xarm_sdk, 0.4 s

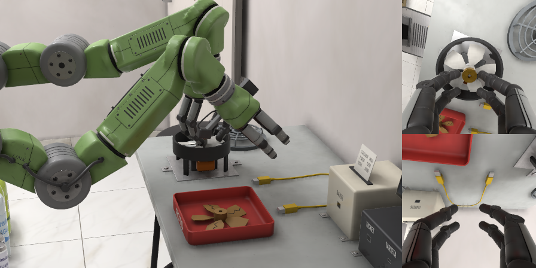R 686 -152 120, 68 6 -73, -8 100 0, 37, tips 18 -27 147, 18 27 147, -18 27 147, -18 -26 146. L 600 12 82, -1 0 -100, 96 29 -1, 31, tips 18 24 147, 18 -23 147, -18 -23 147, -18 23 146. Base. Camera 211 -1291 609, 26 90 -36, 96 -28 0
right.set_servo_cartesian([685.7, -151.6, 120.2, 179.9, 43.3, -175.6])
right.set_gripper_position(251)
right.move_thumb(18.5, -26.6, 146.6)
right.move_index(18.4, 26.6, 146.6)
right.move_middle(-18.4, 26.6, 146.7)
right.move_ring(-18.4, -26.3, 146.2)
left.set_servo_cartesian([600.1, 11.9, 81.9, -179.7, -0.2, 106.6])
left.set_gripper_position(208)
left.move_thumb(18.2, 23.7, 146.9)
left.move_index(18.4, -23.2, 146.7)
left.move_middle(-18.4, -23.5, 146.5)
left.move_ring(-18.4, 23.1, 146.4)
base.move(0.0, 0.0, 0.0)

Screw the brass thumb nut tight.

right.set_servo_cartesian([685.5, -151.5, 120.1, 179.9, 43.3, -175.6])
right.set_gripper_position(249)
right.move_thumb(18.5, -27.1, 146.6)
right.move_index(18.4, 26.5, 146.6)
right.move_middle(-18.4, 26.5, 146.7)
right.move_ring(-18.4, -25.6, 146.2)
left.set_servo_cartesian([611.9, 22.9, 82.0, -179.9, 0.0, 161.2])
left.set_gripper_position(209)
left.move_thumb(18.9, 24.4, 146.1)
left.move_index(18.4, -23.7, 146.6)
left.move_middle(-18.4, -23.3, 147.0)
left.move_ring(-18.4, 22.8, 146.5)
base.move(-0.1, 0.0, 0.0)
